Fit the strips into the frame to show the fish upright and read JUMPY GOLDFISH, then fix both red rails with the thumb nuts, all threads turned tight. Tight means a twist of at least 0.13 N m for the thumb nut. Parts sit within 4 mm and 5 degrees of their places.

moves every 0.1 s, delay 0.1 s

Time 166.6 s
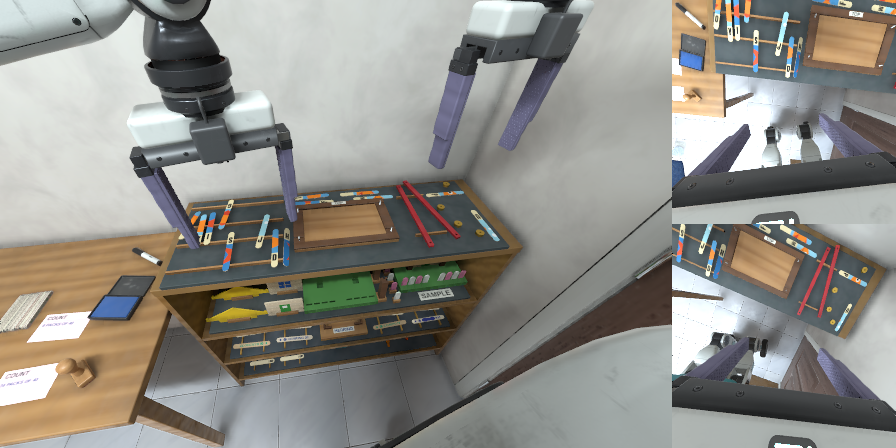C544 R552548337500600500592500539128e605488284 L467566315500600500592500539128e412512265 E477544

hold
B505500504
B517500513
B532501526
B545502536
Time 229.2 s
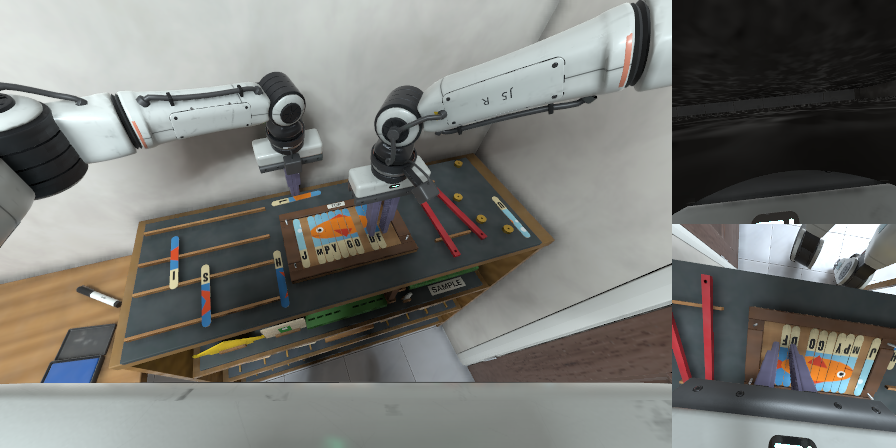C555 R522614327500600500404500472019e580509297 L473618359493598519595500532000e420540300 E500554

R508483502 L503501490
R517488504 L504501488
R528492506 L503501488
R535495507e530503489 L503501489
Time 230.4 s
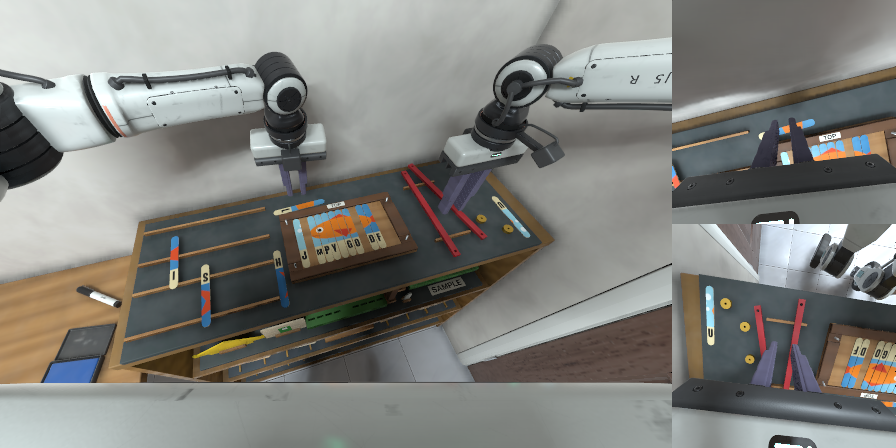C555 R564606336500600500404500472026e609514283 L477609351495599516599503513023e417535300 E500554

R542501509 L505498494493542504500e503498501
R542502509e515513489 L506500493493544504500e505500501
R542503509500501500500e514514489 L505501493493545503500e505500501
R542503509e510511492 L505501493494545502500e504501502
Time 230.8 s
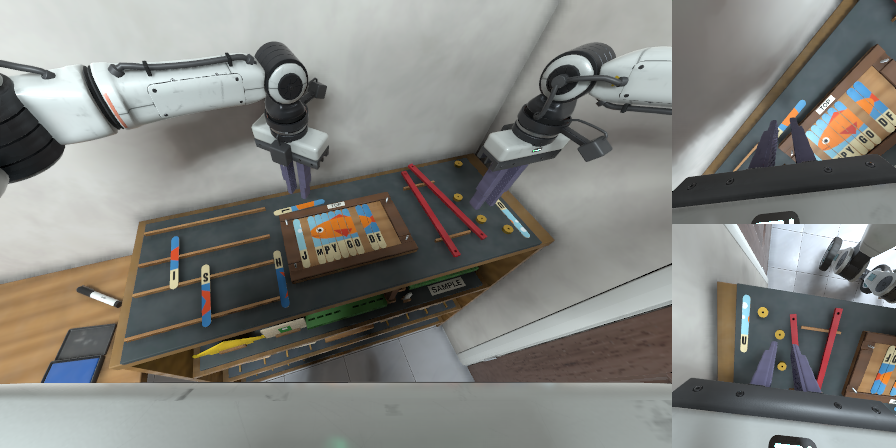C555 R583607340500600500404499472026e617518277 L479608348497600509587507450023e419534300 E500554

R538503508e507508494 L504501495495541501500e504502501
R532504507e504505497 L503503497495536500500e504503502
R525510506 L501509502496528500500
R518514504 L500514506498519499500
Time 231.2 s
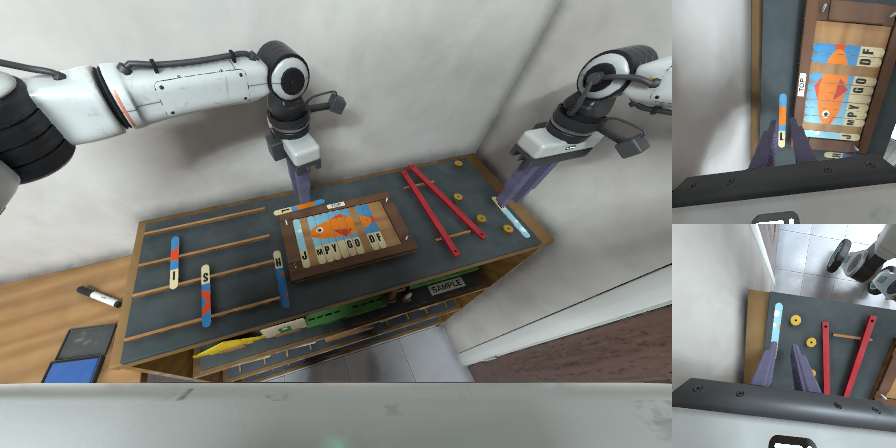C555 R599609344499600500404499473026e620522274 L480609347499600501544502410023e420535301 E500554

R509511502 L500510505499510499500
hold
hold
hold
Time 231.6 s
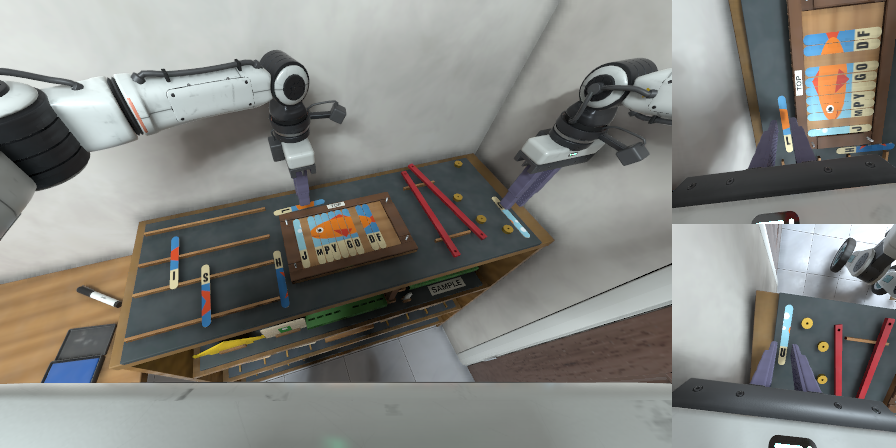C555 R602612344500600500404500473026e620524275 L480613348500600500532500405023e422537301 E500554

hold
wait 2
L500505499
L500511499
L499513500
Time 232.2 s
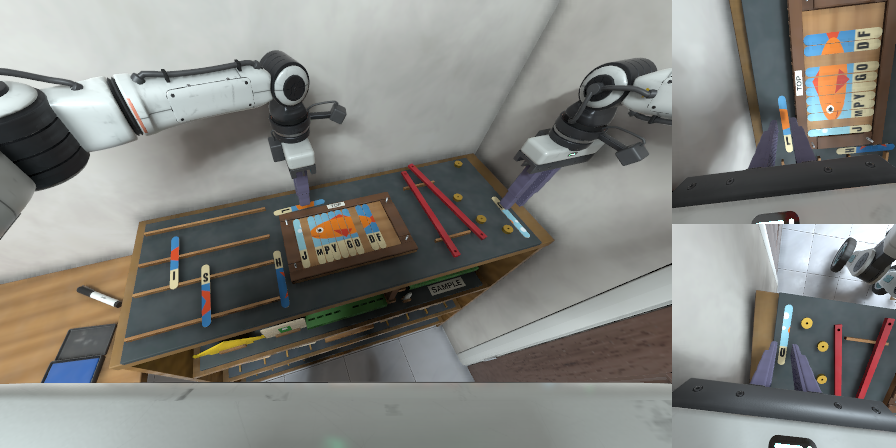C555 R602612344500600500404500473026e620524275 L480614348500600500532500405023e422538301 E500554

L500512500
L500509500
L500506500
hold
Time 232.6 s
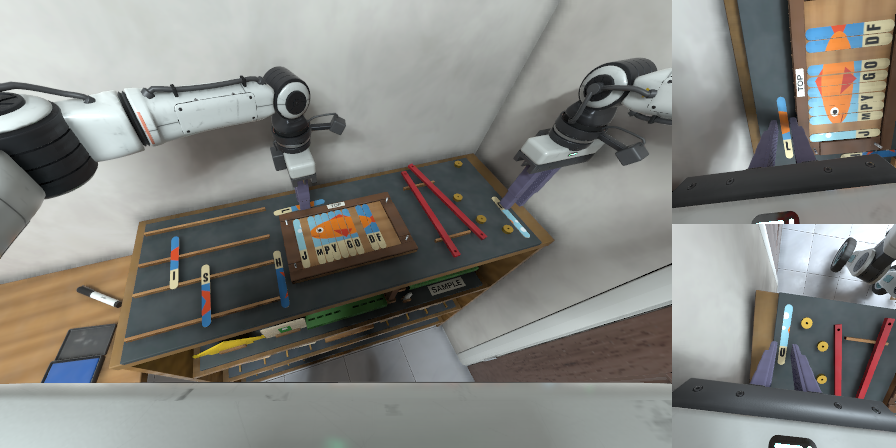C555 R602612344500600500404500473026e620524275 L480618348500600500532500405023e422540301 E500554

L500502499500500501477
hold
L500501500500500500500
hold
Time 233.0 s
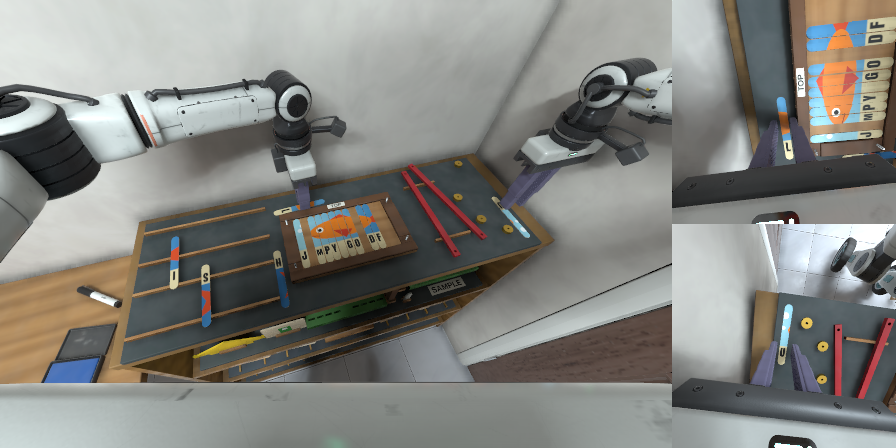C555 R602612344500600500404500473026e620524275 L480619348499600500532500405023e423541301 E500554

hold
hold
L500499500
L500491500
L501481500500499500500
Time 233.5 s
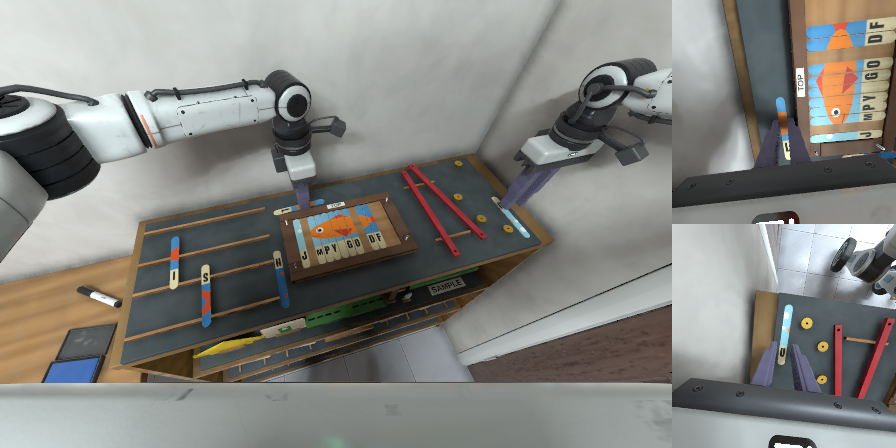C555 R602613344500600500404500473026e620524275 L480619348500600500532500405014e423540301 E500554

L506475497500492500500
L513474494500482500500e506484502
L521482490500472500500
L527491486500464500500
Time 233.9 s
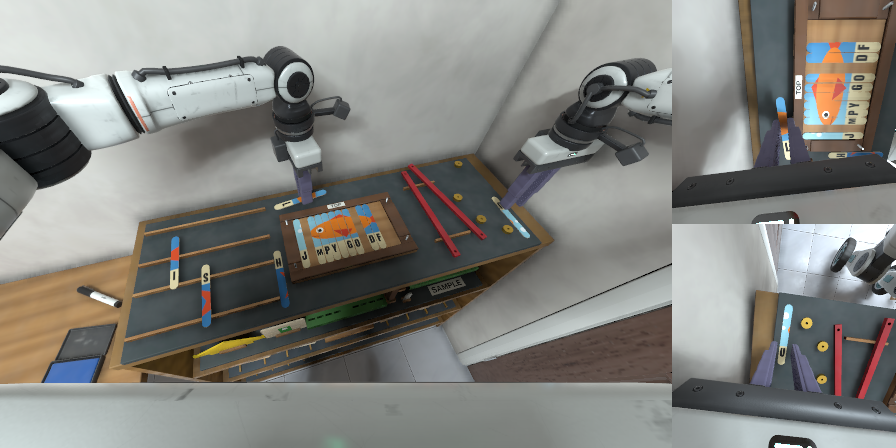C555 R602613344500600500404500473026e620524275 L484609346500600501550501413014e425535302 E500554

L530497484499459500500
L531498484500457500500e519498503
L532500484500456499500e520497503
L532501484500457499500
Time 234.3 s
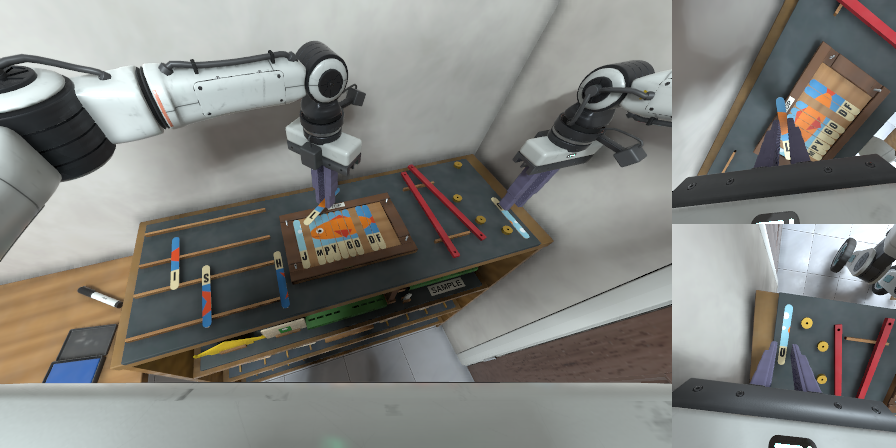C555 R602612344500600500404500473026e620524274 L497607339499600500591501459014e433534303 E500554

L529503486500460500500
L525505487500465500500
L519509490500473499500
L513511494500481499500
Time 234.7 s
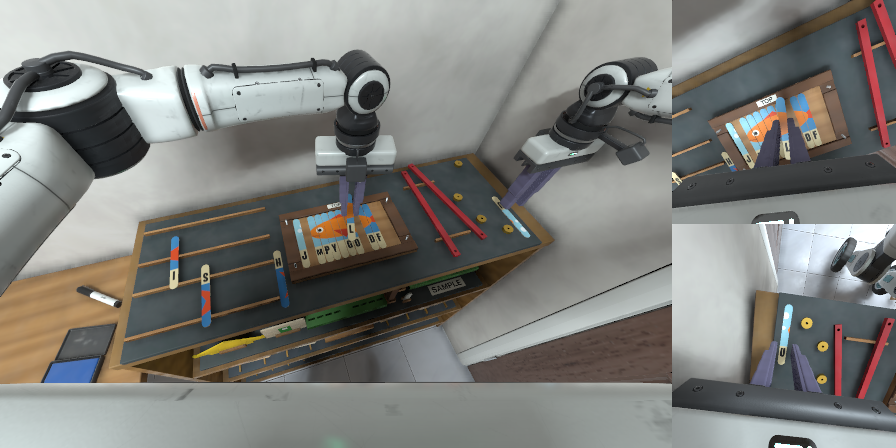C555 R602612344500600500404500473026e620524274 L508608334499600500600501510014e441535303 E500554

L507508497500490499500
L502503499500497500500
hold
L500500500500500500500
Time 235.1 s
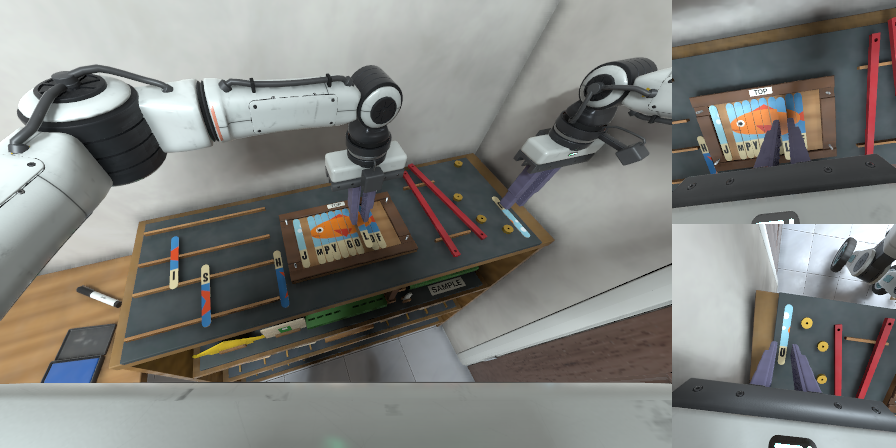C555 R602612344500600500404500473026e620524275 L512611332500600500596500527014e443537303 E500554

hold
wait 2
R500505501 L500503500
R500510501500499499500 L500506501
R500513501 L500508501e501500500
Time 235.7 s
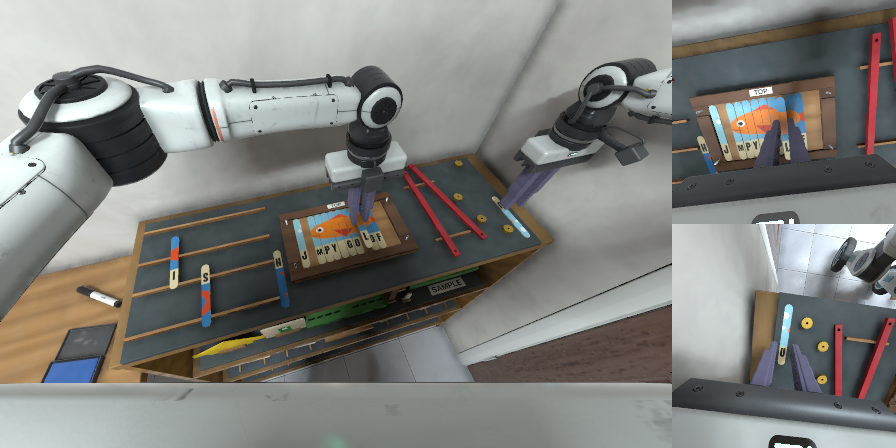C555 R602613345500600500404500473026e620524275 L512612332500600500596500527014e443537303 E500554

R501512500 L500508500
R501509499 L500506500
R500506500 L500504500
L500502500
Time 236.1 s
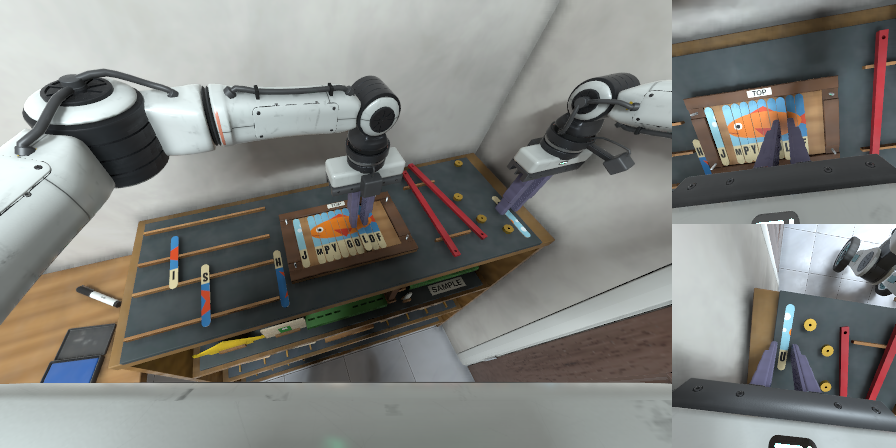C555 R602618345501600500404500472026e619526276 L512615332500600500596500527014e444538303 E500554

R500501500500500500474 L500501500500500500510
L500500500500500500505
L500500500
hold
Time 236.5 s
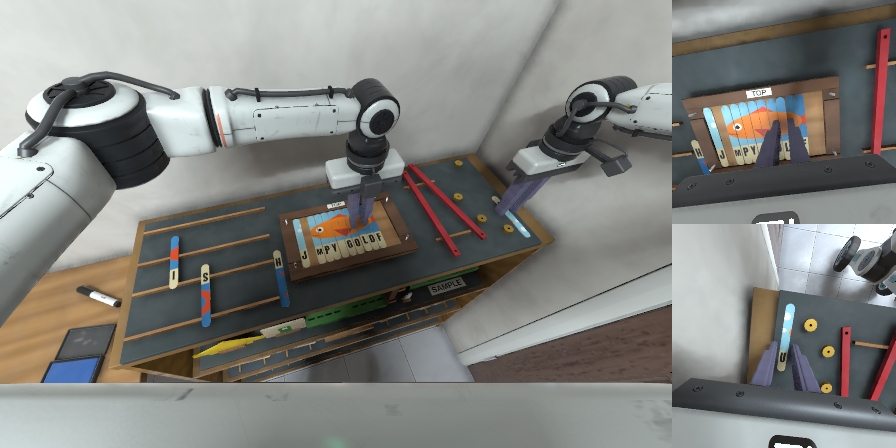C555 R602619345500600500404500472026e619526276 L512615332500600500596500527023e444538303 E500554

hold
hold
R501499500 L500499500
R501491500 L500491500
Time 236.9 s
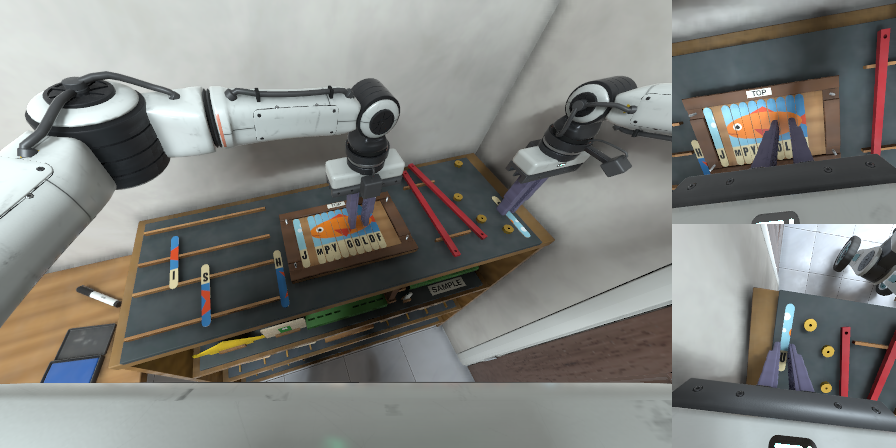C555 R602619345500600500404500472014e619526276 L512615332500600500596500527019e444538303 E500554

R498481500500499500500 L499483500500500500505
R488476498500492500500 L491483497
R477477495500483500500 L482488494
R464484492500472500500e497489501 L471493491500499500500
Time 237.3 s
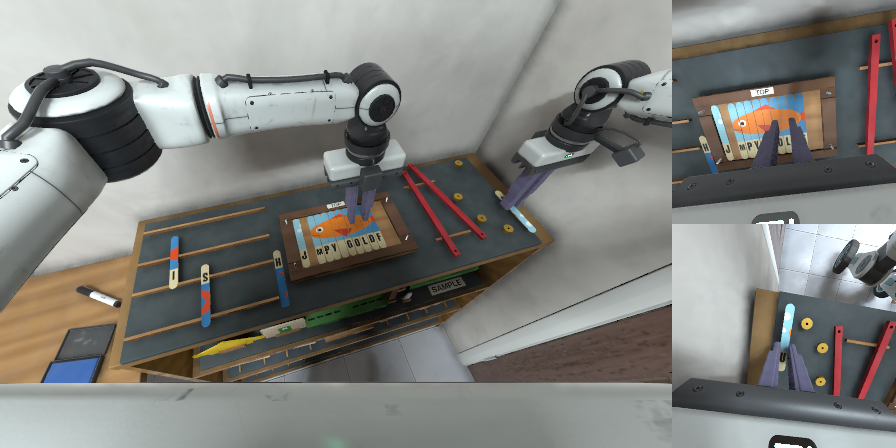C555 R599611344501600500407501464014e620523275 L509609331500600500596500527022e438535303 E500554

R454492489499464500500e493491506 L463495489
R448496488499460500500e490494510 L458497488
R446497488499458501500e488496512 L456498487499499500500
R446498487499458501500e486497514 L456498486
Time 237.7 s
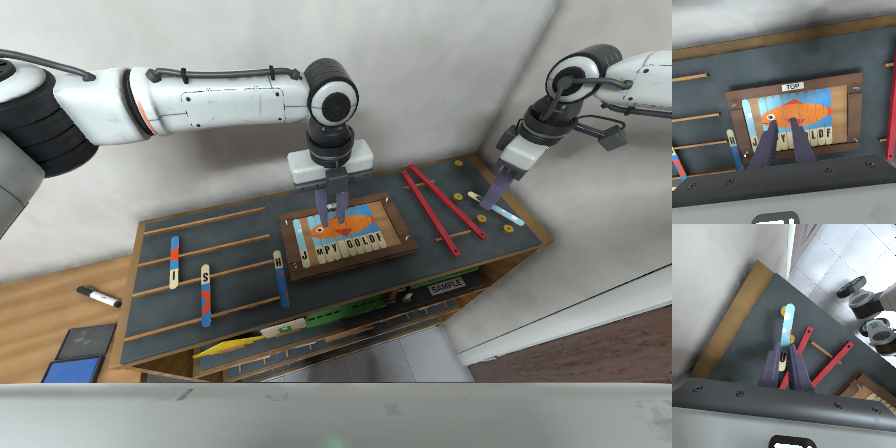C555 R581607340501600500434501425014e617520277 L495607327500600501596500528024e425533302 E500554

R445499487500458501500e483497516 L456498486
R445499487500458501500e479497518 L456498486500499501500
R445499487499458500500e476498519 L455499486
R446499487499457500500e473499520 L455499487499499501500
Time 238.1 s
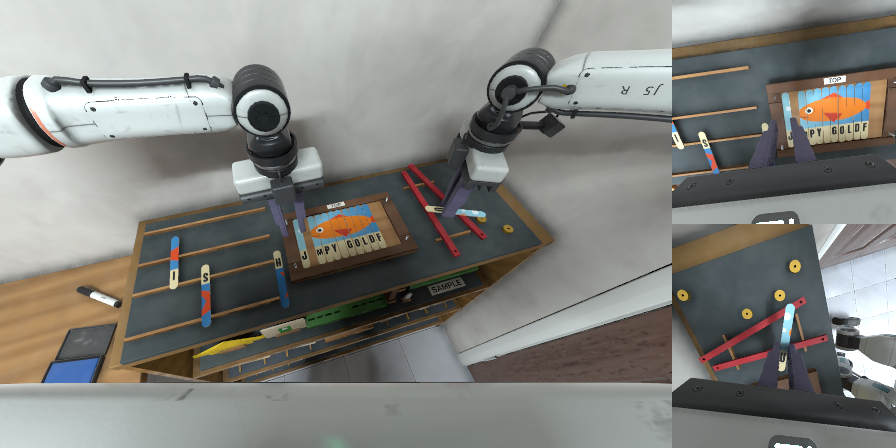C555 R557606334500600500493500400014e609518284 L476606321500600501596499530024e405532295 E500554

R446500487500457501500e470499520 L456500487
R445501487500458501500 L456501486499499500500
R445501487500458500500 L456501486
R445502487500458500500 L456502487
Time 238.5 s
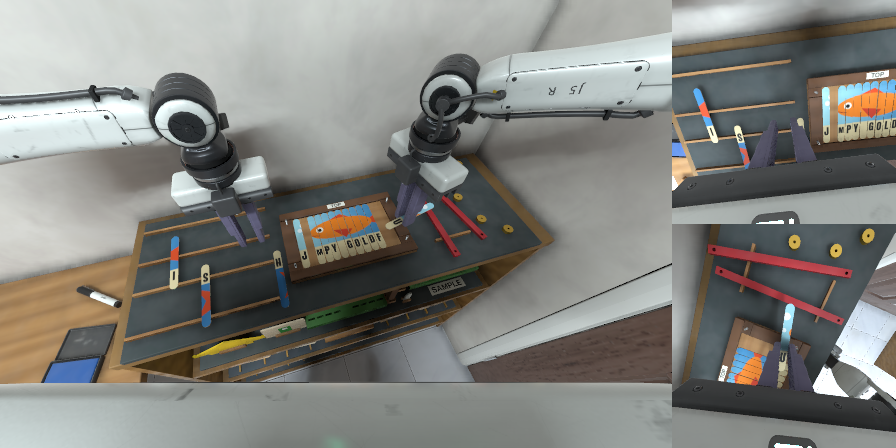C555 R533607328500600500556500417014e595518293 L456606315500600500595500531024e388532283 E500554

R446502487500457501500 L456502487500499501500
R446502488500457501500 L456502486e473499462
R446503488500458501500 L456503487e476498461
R451504488500462500500 L460503489499499500500
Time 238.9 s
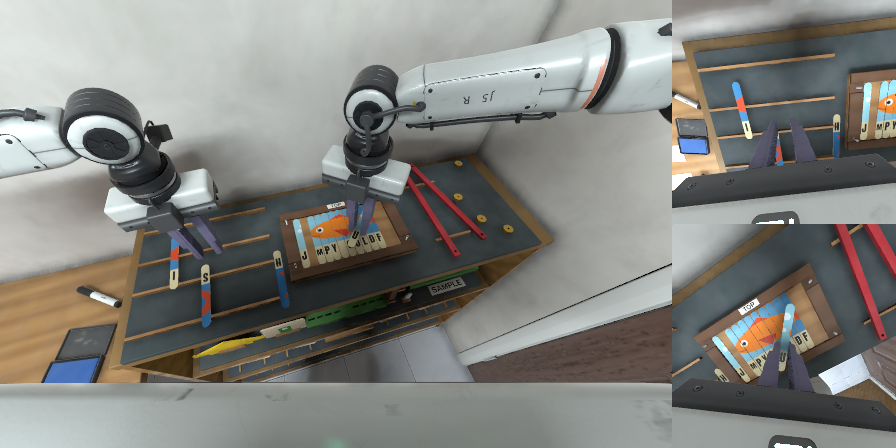C555 R505608322501600500597499477014e572522302 L434607308500600501595500532024e371533262 E500554

R457504490500467500500 L465504489
R467506492500474501500 L473508491
R477508494500482501500 L481512494
R488506498500490501500 L490508497
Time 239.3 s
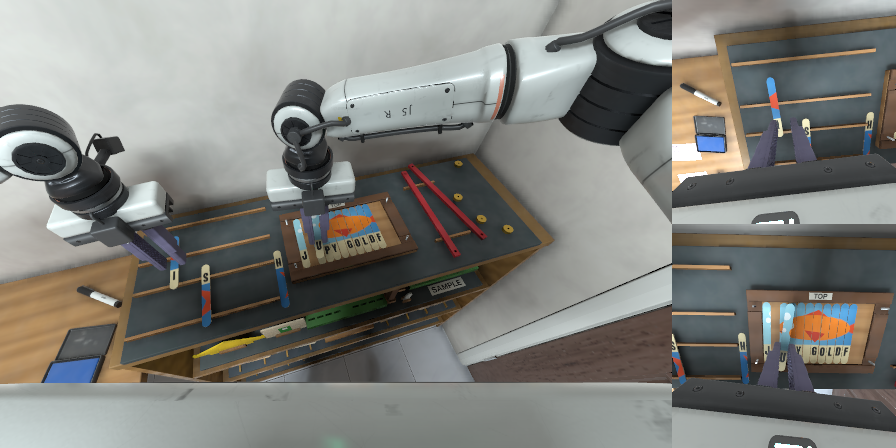C555 R488610317501600500597499522014e559525303 L420610303501600500594499533024e366534251 E500554

R497503500
hold
R501500500
hold
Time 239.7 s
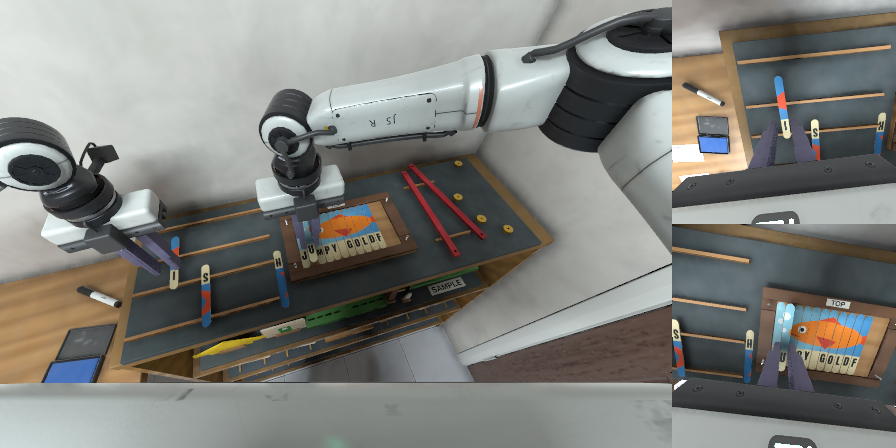C555 R486611317500600500596500528014e558526303 L418612303500600500594500533024e366534250 E500554

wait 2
R500503500
R500506501500501500500
R500508501
R500508500
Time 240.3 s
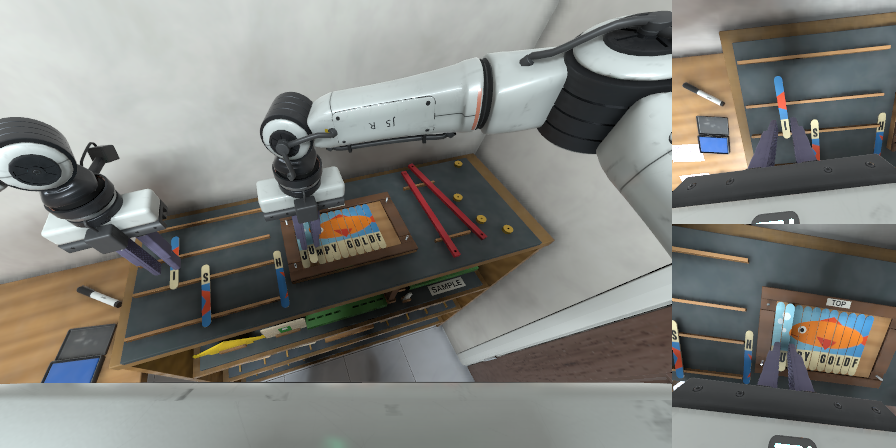C555 R486613317500600500596500527014e558527303 L418612303500600500594500533024e366534250 E500554

R500506500
R499504500
hold
R500501500
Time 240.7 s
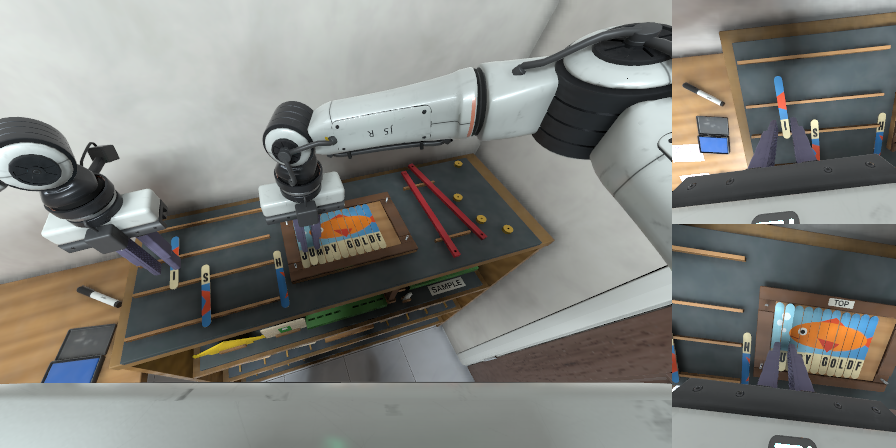C555 R486615317500600500596500527014e557528303 L418612303500600500594500533024e366534250 E500554

hold
hold
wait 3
L500505500
L500509500
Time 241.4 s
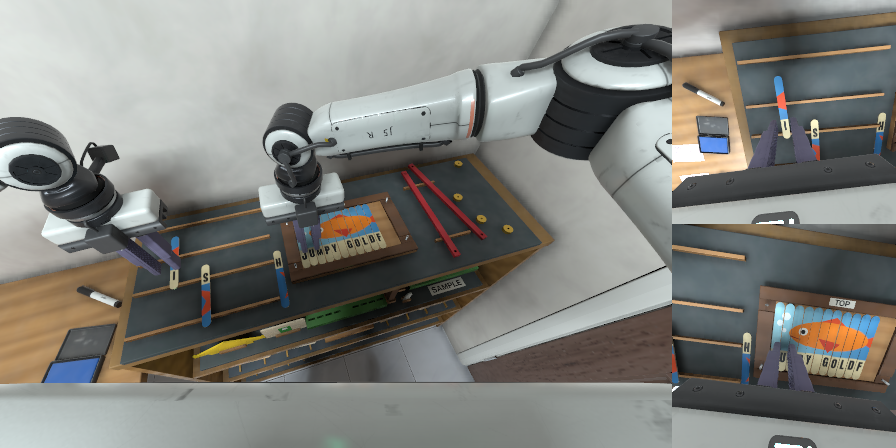C555 R486615317500600500596500527014e557528303 L418612303500600500594500533024e366535250 E500554

L500510500
L500509500
L501507500501499500500
L500505500
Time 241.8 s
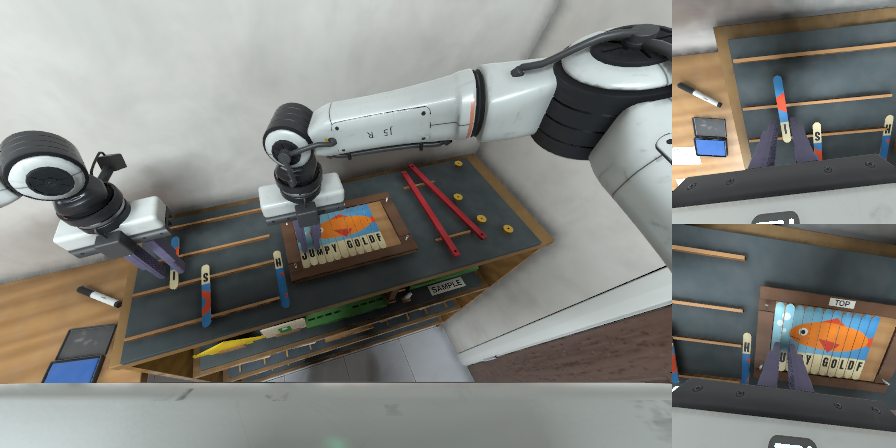C555 R486615317500600500596500527014e558528303 L418616303500600500594500533024e366535251 E500554

hold
R500500500500500500510 L500501500500500500476
R500500500500500500505
hold
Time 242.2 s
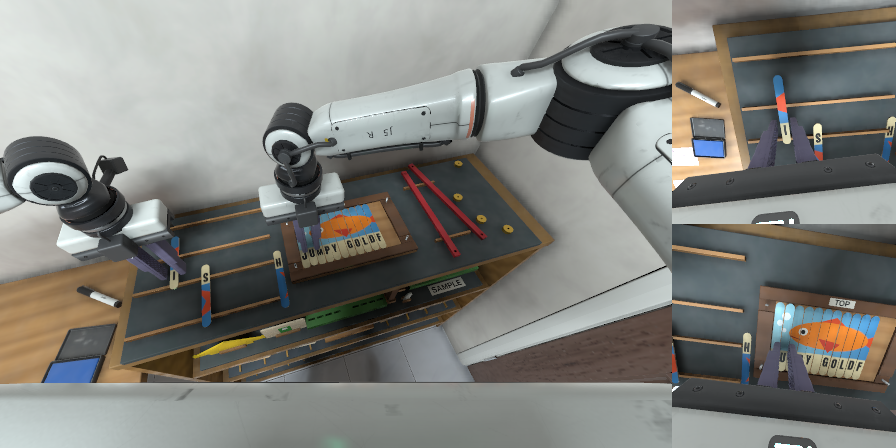C555 R486615317500600500596500527014e558528303 L418617303500600500594500534015e366536250 E500554

hold
hold
hold
R500499500 L500498500
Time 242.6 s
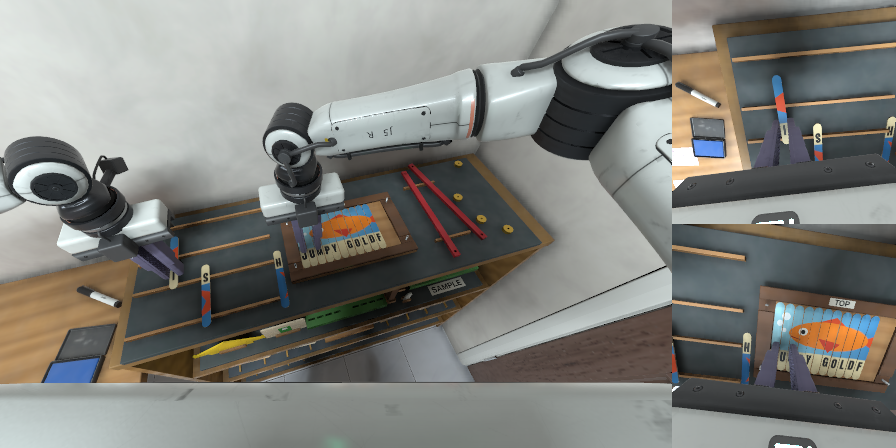C555 R486615317500600500596500527019e558528303 L418617303500600500594500534014e366536250 E500554

R500491500 L500490500
R502484501500500500511 L502482501
R511484503500502500500e510488499 L513480503
R522487507500503500500e520487498 L526483506
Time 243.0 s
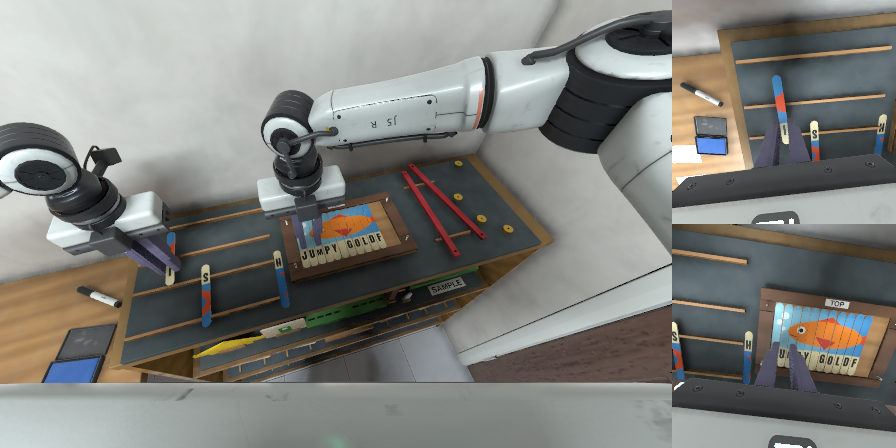C555 R487611318500600500596500526019e558526303 L420612303500600501594500534014e366535250 E500554

R535491512500505500500 L542489509500501501500e518495540
R546495515500507500500 L555494512
R552497517500508500500e524498498 L562497514500501499500e535495555
R554498518500508499500e543500490 L565498514500502499500
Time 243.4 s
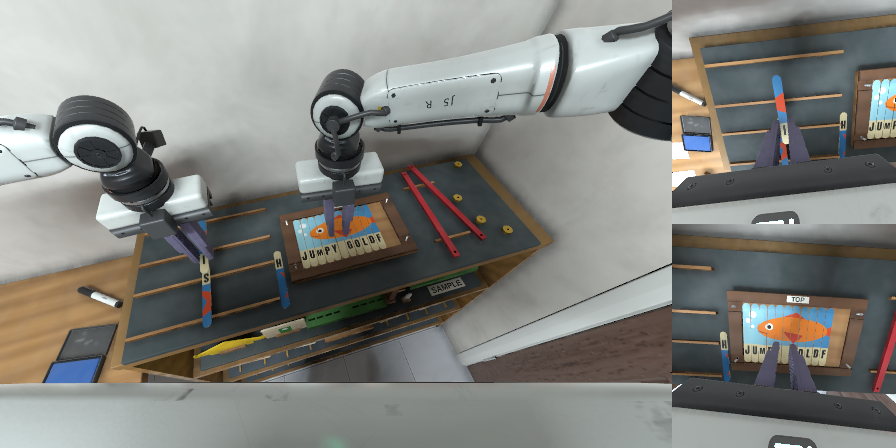C555 R507607324500600500599500516019e575521301 L443607309499600500595501532014e378532273 E500554

R555496519500509500500e544502488 L565497515
R555498518500509500500e541502486 L566497514500501499500
R554500518500508500500e536502485 L565500514
R554500518500508500500e532499484 L565501515501501499500
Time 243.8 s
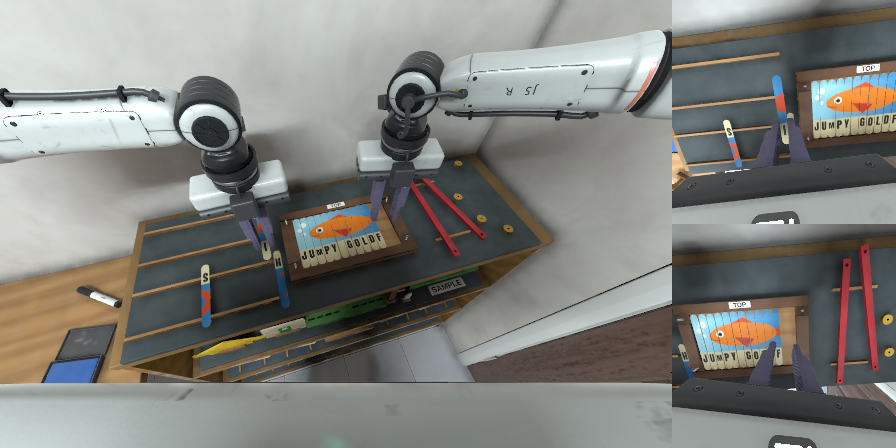C555 R528606331500600500600500505030e590522297 L468606314499600500595501531014e395531289 E500554

R555498518500509499500e530500483 L566501515
R554496518500509499500e526502484 L566501514501501499500
R554495518500508500500e523500484 L566502515500502499500
R554495518500508500500e519500486 L564503515
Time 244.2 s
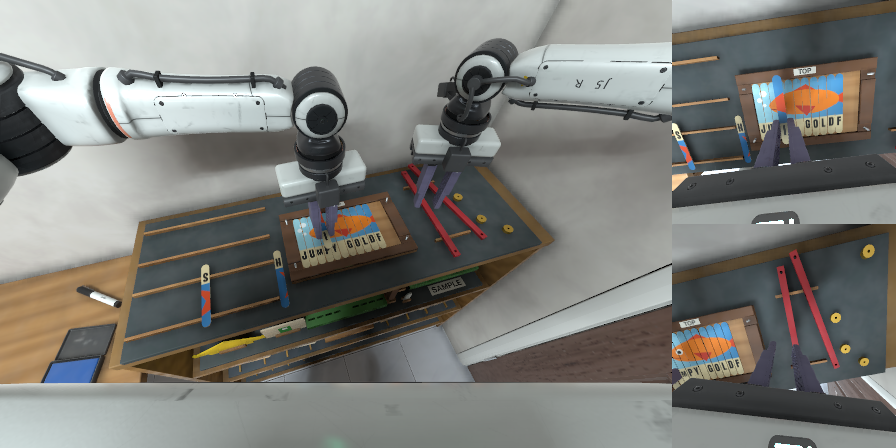C555 R552605339500600500600500491030e604522289 L497607321499600500595501530014e422532301 E500554

R549495517500507499500e515501488 L558504514501501499500
R542496515500506499500 L551505512
R532497511500505499500 L539508510
R523499507500504499500 L527511508501501499500
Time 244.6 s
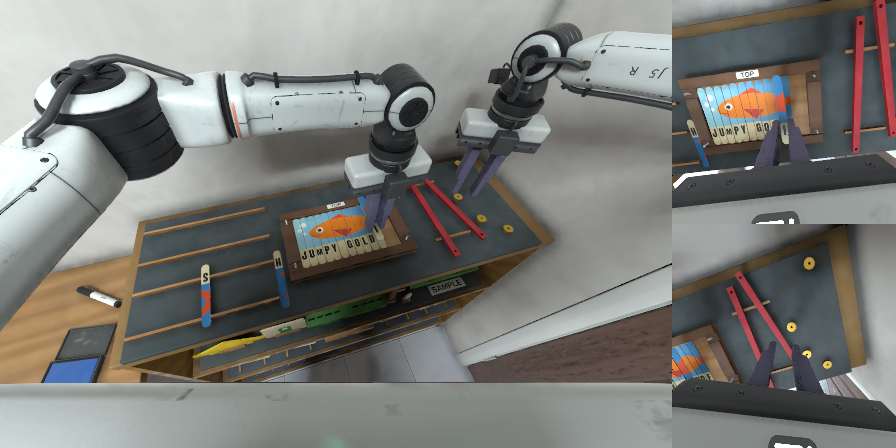C555 R574603347500600500598500480030e612523283 L524609326499600499596501529014e454535302 E500554

R511499504 L513508505
R503499502 L504503502
hold
hold
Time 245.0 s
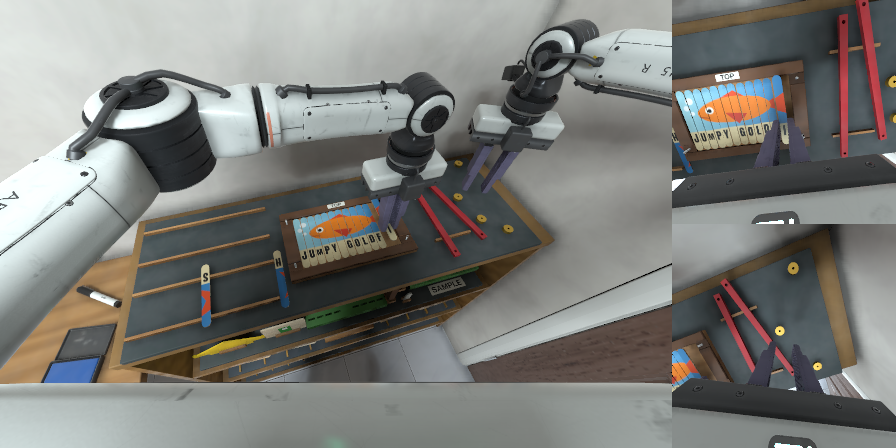C555 R577603348500600500598499479030e612523283 L527611327500600500596500528014e458537301 E500554

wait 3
L498503499
L497506499
L498508499
L499508500
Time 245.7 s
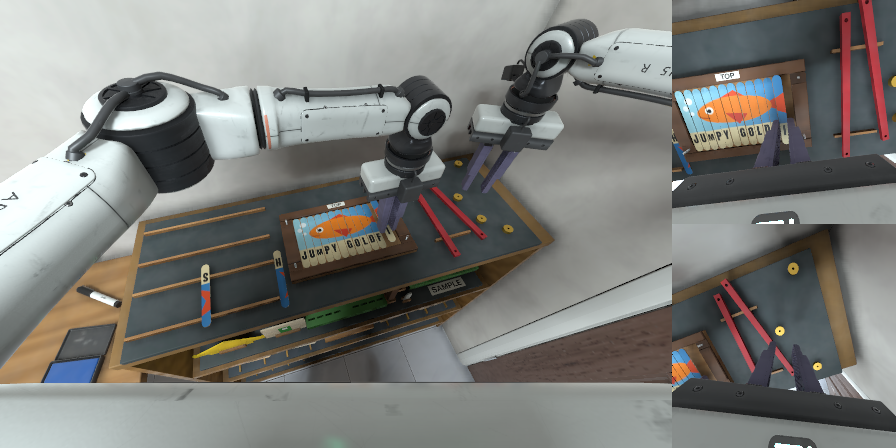C555 R577603348501600500598499479030e612523283 L527613327500600500596500528014e457538301 E500554

L499506500
L500504500
hold
L500501500500501500510
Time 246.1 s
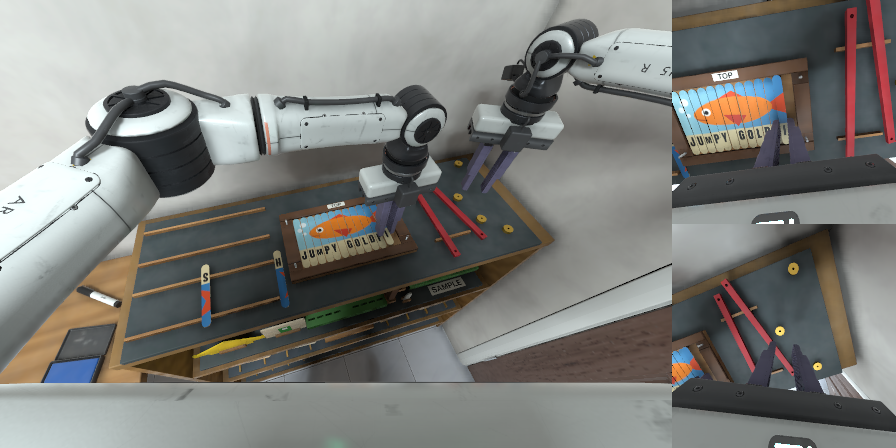C555 R577603348501600500598499479030e612523283 L527615327500600500596500528014e457539301 E500554

L500501500500501500508
L500501500500500500500
hold
L500500500500500500512
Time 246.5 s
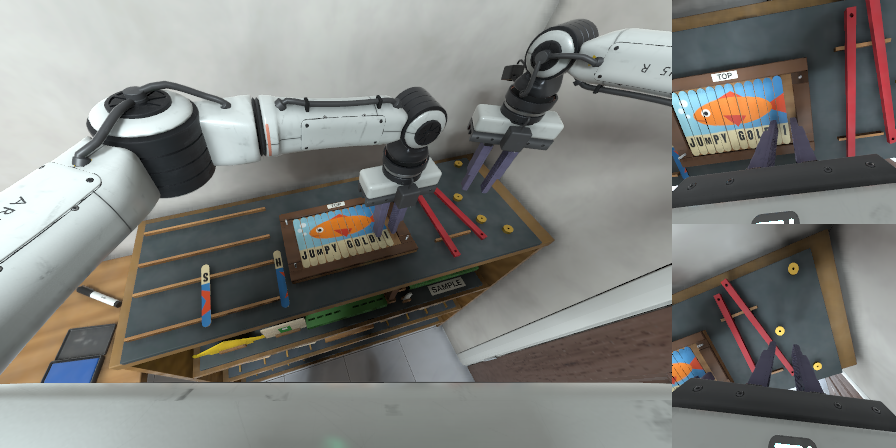C555 R577603348501600500598499479030e612523283 L526616327500600500596500527022e457539301 E500554

L498499500499500501500
L496499501499500503500
L495499501499500503500
L496499501499500503500
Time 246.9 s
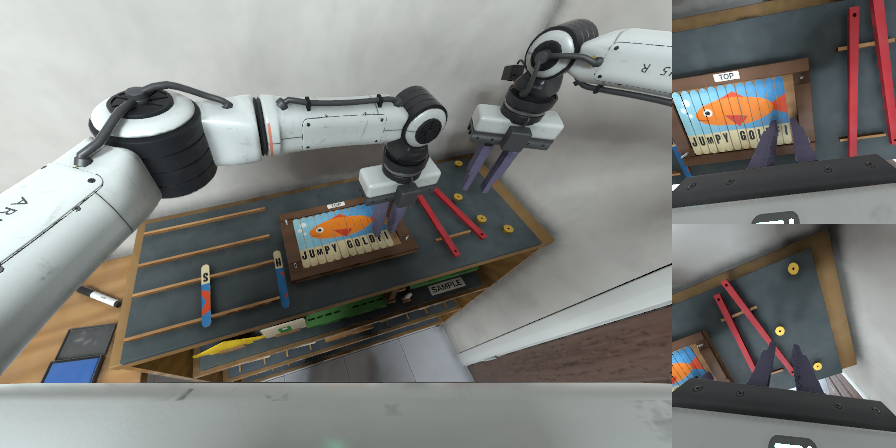C555 R577603348501600500598499479030e612523283 L526615327498600499596502528034e458539301 E500554

L497500501
L499501500
L500502500
L500503500
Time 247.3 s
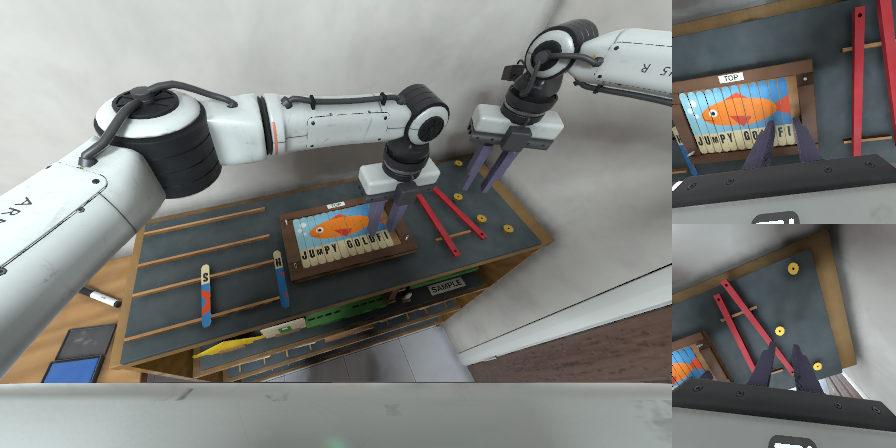C555 R577603348501600500598499479030e612523283 L524615328495600499596505527034e458539301 E500554

L499502500
L498501499
L496501499
L494501498
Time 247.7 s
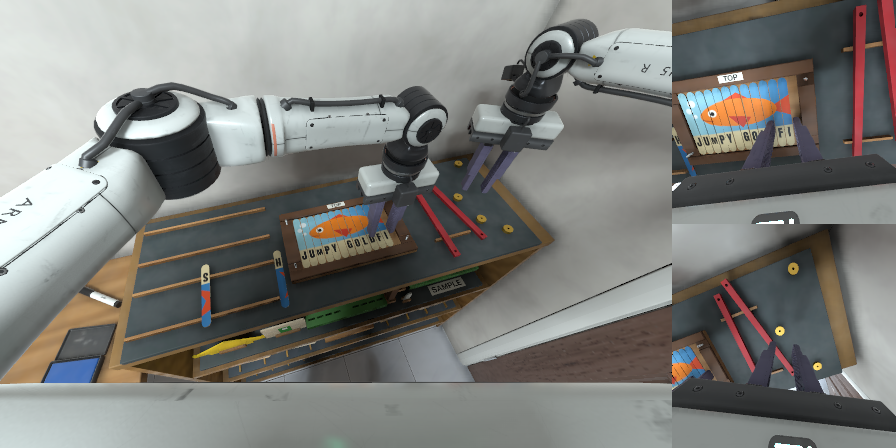C555 R577603348501600500598499479030e612523283 L524616327496600499596505528034e457539301 E500554

L493501499
L494501499
L495501499
L495501499
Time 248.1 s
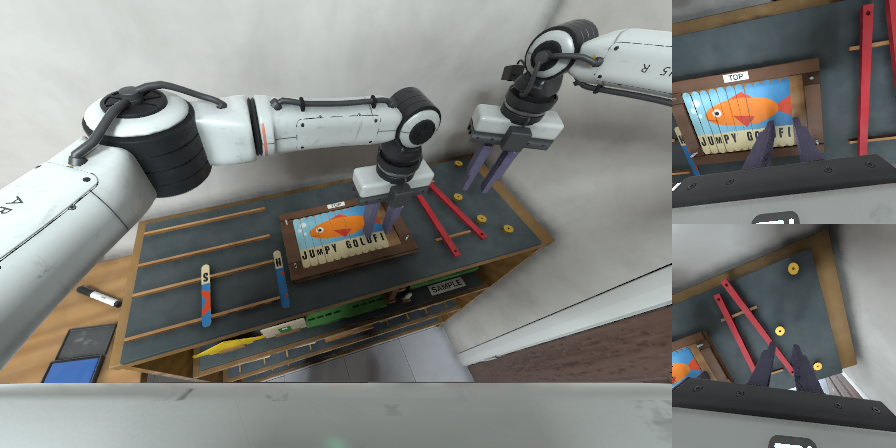C555 R577603348501600500598499479030e612523283 L522616327496600499596505527034e454539302 E500554

L496501499
L497501499
hold
L499500500
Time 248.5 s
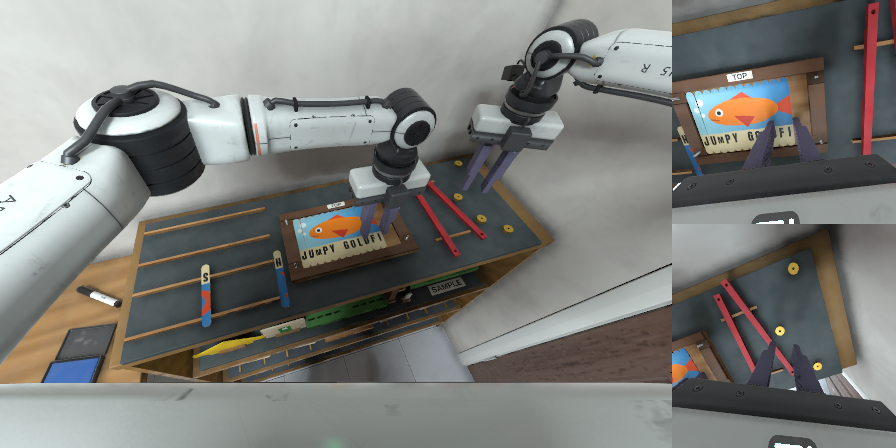C555 R577603348501600500598499479030e612523283 L520616326496600499596505527034e453539302 E500554

L500495500
L499488500500500500492
L490482496e488486503
L477481492
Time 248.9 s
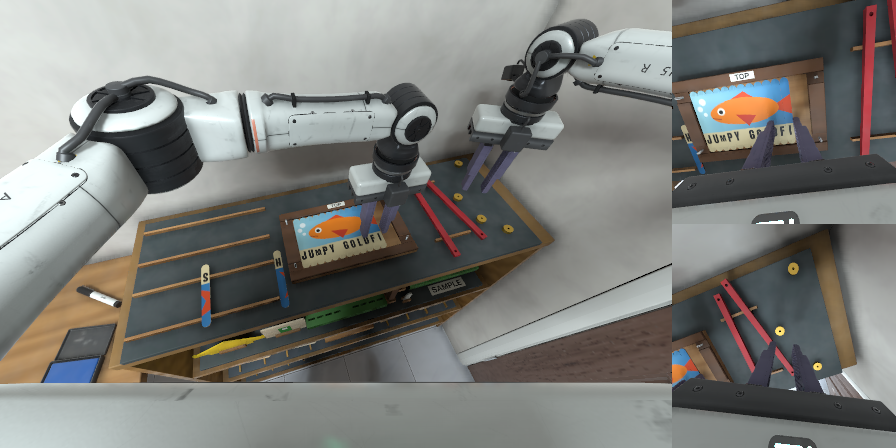C555 R577603348501600500598499479030e612523283 L520613326495600499596505527034e453538302 E500554

L463486486500499500500
L452492482500499500500
L445496479500499499500
L443497478e439495490
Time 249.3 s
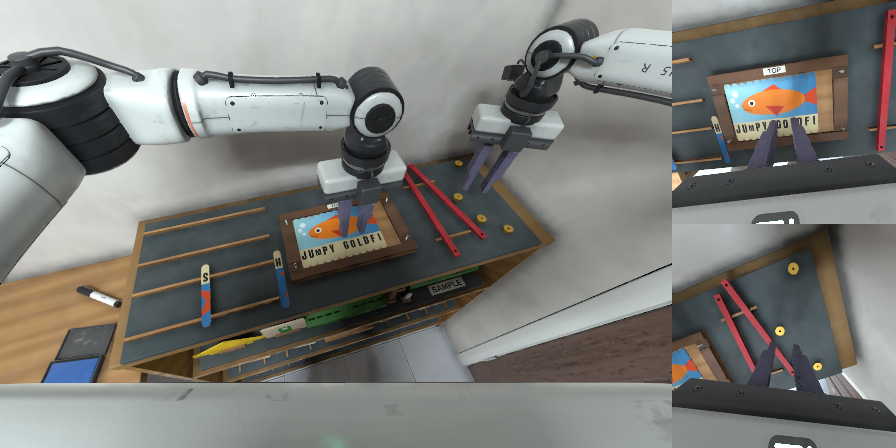C555 R577603348500600500598500479030e612523283 L502607320496600500596503528026e428533302 E500554

L442498478e442494485
L442499478499499500500e441498479
L441501477e441501473
L441502477499499500500e444501467
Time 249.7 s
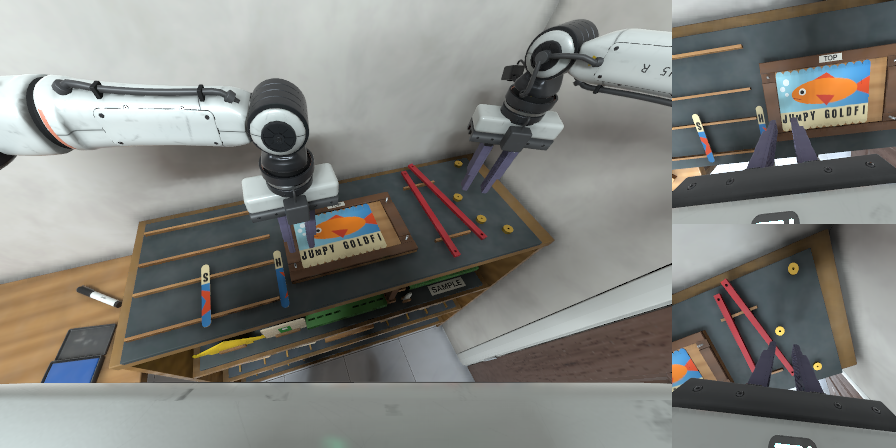C555 R577603348500600500598500479030e612523283 L480606311498600501596502529026e408532296 E500554

L442503478499499500500e446499461
L443503478
L447503480499500500500
L454506482
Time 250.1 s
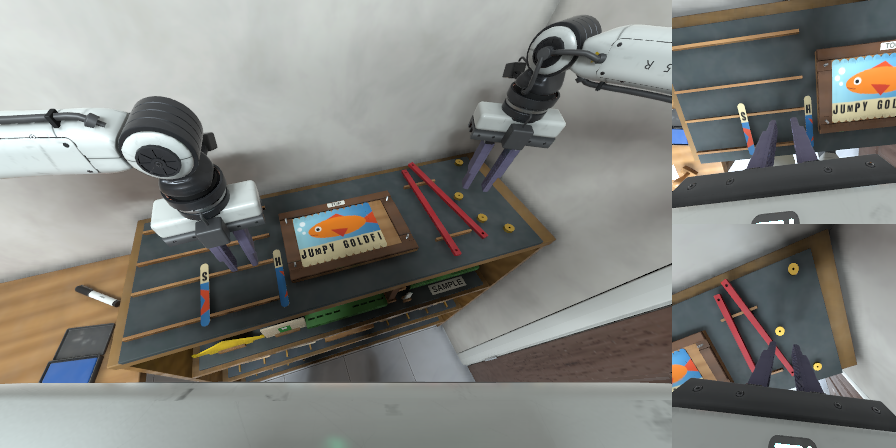C555 R577602348500600500598500479030e612523283 L454606301499600501595501531026e383531279 E500554

L465510487500499500500
L475513491
L486509495
hold
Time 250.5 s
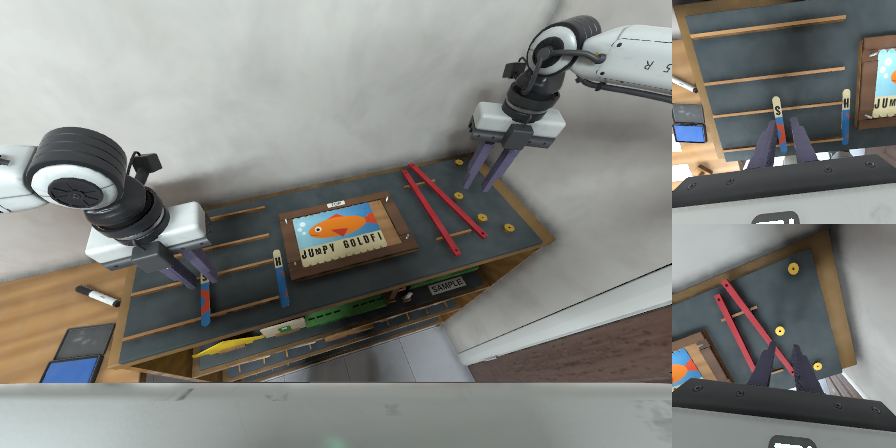C555 R577602348500600500598500479030e612523283 L438610295500600501595499531026e371533262 E500554

hold
hold
hold
hold
